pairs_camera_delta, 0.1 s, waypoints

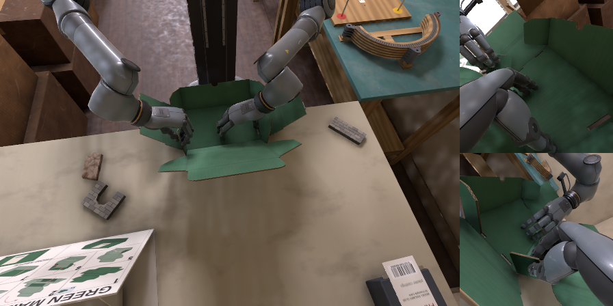R -143 -48 750, 14 58 81, 94 -32 7, 0, tips 16 38 123, 24 53 124, 6 53 124, -13 52 121. L 28 -84 837, -3 47 88, 99 -10 9, 96, tips 16 10 122, 29 -102 125, 6 -104 124, -18 -103 121. Base. Camera 1520, 1 -46 -89

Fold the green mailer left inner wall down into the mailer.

R: position x=+3 y=-23 z=+31 rotation rx=-13.2 ry=+1.8 rz=+8.7 thumb thumb_x=+3 thumb_y=+19 thumb_z=-7 index index_x=-1 index_y=-8 index_z=-4 middle middle_x=+0 middle_y=-5 middle_z=-2 ring ring_x=+0 ring_y=-5 ring_z=-1 | L: position x=+1 y=+4 z=+8 rotation rx=+0.8 ry=+0.9 rz=-1.0 grip=-15 thumb thumb_x=+1 thumb_y=-5 thumb_z=+0 index index_x=+0 index_y=+0 index_z=+0 middle middle_x=+0 middle_y=+1 middle_z=+1 ring ring_x=+0 ring_y=+0 ring_z=+0 | base forward=+0 left=+0 turn_left=+0.0
